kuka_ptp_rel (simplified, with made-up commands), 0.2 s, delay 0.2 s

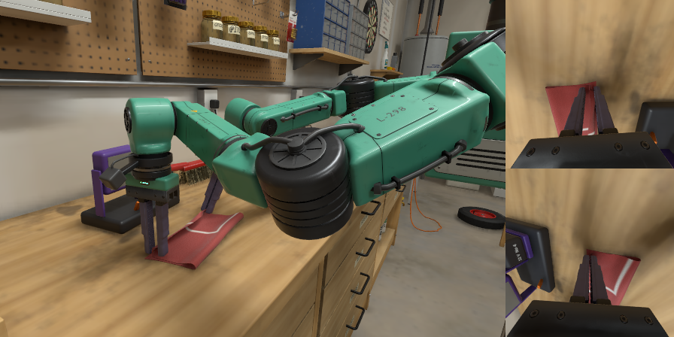R joints 82 -6 -98 63 76 -62 -31, 553 145 924, 26 23 -94, -93 -21 -31, 2. L joints 48 48 -43 87 62 -100 -51, 512 332 918, 0 0 -100, 97 25 0, 16. Torso joints 796. Camera 103 660 1207, 52 -81 -27, -84 -54 3

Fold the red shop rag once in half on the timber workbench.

R: GRIP(30.3)
L: PTP_REL {A1 -0.10, A2 0.09, A3 0.04, A4 0.16, A5 0.03, A6 0.01, A7 0.07}
L: GRIP(29.5)
